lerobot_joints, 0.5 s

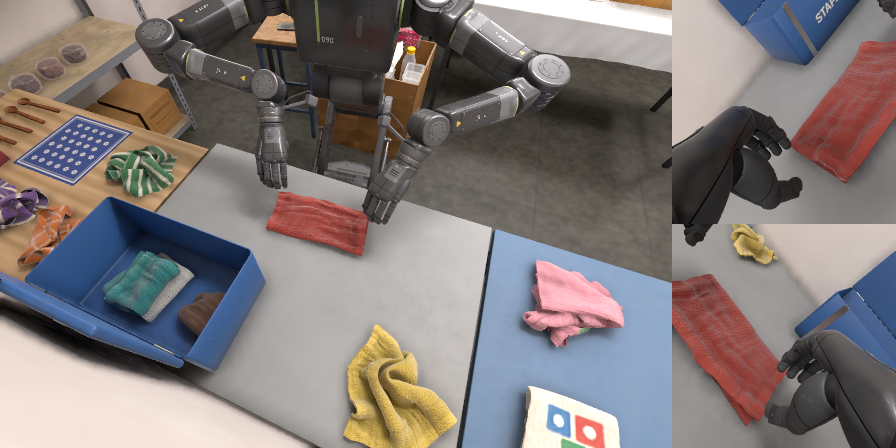R joints 84 40 -96 124 33 -71 77, 456 -67 878, 14 3 -99, 94 30 14, 40, tips 15 19 125, 21 74 125, 4 74 125, -13 75 122, -27 77 110. L joints 72 61 -78 115 53 -49 34, 497 197 878, 11 -4 -99, -87 48 -12, 36, tips 15 -22 125, 21 -72 125, 4 -73 125, -12 -73 121, -28 -75 110. Torso joints 262. Base. Camera 965 214 1514, -53 -14 -84, -25 97 0
{"right_j1.pos": 84.2, "right_j2.pos": 39.6, "right_j3.pos": -96.2, "right_j4.pos": 123.7, "right_j5.pos": 32.6, "right_j6.pos": -70.5, "right_j7.pos": 77.5, "right_grip.pos": 41, "right_thumb_x.pos": 14.8, "right_thumb_y.pos": 19.3, "right_thumb_z.pos": 124.6, "right_index_x.pos": 21.1, "right_index_y.pos": 73.9, "right_index_z.pos": 125.4, "right_middle_x.pos": 4.2, "right_middle_y.pos": 73.9, "right_middle_z.pos": 125.0, "right_ring_x.pos": -12.8, "right_ring_y.pos": 74.8, "right_ring_z.pos": 121.7, "right_little_x.pos": -27.4, "right_little_y.pos": 77.1, "right_little_z.pos": 109.6, "left_j1.pos": 72.0, "left_j2.pos": 60.6, "left_j3.pos": -78.5, "left_j4.pos": 115.2, "left_j5.pos": 53.4, "left_j6.pos": -49.3, "left_j7.pos": 33.6, "left_grip.pos": 37, "left_thumb_x.pos": 14.7, "left_thumb_y.pos": -21.7, "left_thumb_z.pos": 124.6, "left_index_x.pos": 20.9, "left_index_y.pos": -72.3, "left_index_z.pos": 125.1, "left_middle_x.pos": 4.1, "left_middle_y.pos": -72.5, "left_middle_z.pos": 125.4, "left_ring_x.pos": -12.5, "left_ring_y.pos": -72.9, "left_ring_z.pos": 121.5, "left_little_x.pos": -27.7, "left_little_y.pos": -74.7, "left_little_z.pos": 109.5, "t1.pos": 262.3, "forward.pos": 0.0, "left.pos": 0.0, "turn_left.pos": 0.0}

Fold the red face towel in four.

{"right_j1.pos": 91.4, "right_j2.pos": 33.1, "right_j3.pos": -96.1, "right_j4.pos": 110.1, "right_j5.pos": 58.5, "right_j6.pos": -62.0, "right_j7.pos": 53.6, "right_grip.pos": 41, "right_thumb_x.pos": 15.0, "right_thumb_y.pos": 19.3, "right_thumb_z.pos": 124.3, "right_index_x.pos": 21.1, "right_index_y.pos": 74.0, "right_index_z.pos": 125.1, "right_middle_x.pos": 4.2, "right_middle_y.pos": 74.0, "right_middle_z.pos": 125.0, "right_ring_x.pos": -12.8, "right_ring_y.pos": 74.9, "right_ring_z.pos": 121.7, "right_little_x.pos": -27.4, "right_little_y.pos": 77.2, "right_little_z.pos": 109.6, "left_j1.pos": 80.2, "left_j2.pos": 52.0, "left_j3.pos": -79.5, "left_j4.pos": 96.8, "left_j5.pos": 80.7, "left_j6.pos": -58.4, "left_j7.pos": 0.6, "left_grip.pos": 37, "left_thumb_x.pos": 14.8, "left_thumb_y.pos": -21.5, "left_thumb_z.pos": 124.6, "left_index_x.pos": 20.9, "left_index_y.pos": -72.3, "left_index_z.pos": 125.1, "left_middle_x.pos": 4.1, "left_middle_y.pos": -72.7, "left_middle_z.pos": 125.3, "left_ring_x.pos": -12.5, "left_ring_y.pos": -72.9, "left_ring_z.pos": 121.4, "left_little_x.pos": -27.7, "left_little_y.pos": -74.9, "left_little_z.pos": 109.5, "t1.pos": 263.3, "forward.pos": 0.2, "left.pos": 0.0, "turn_left.pos": 0.0}
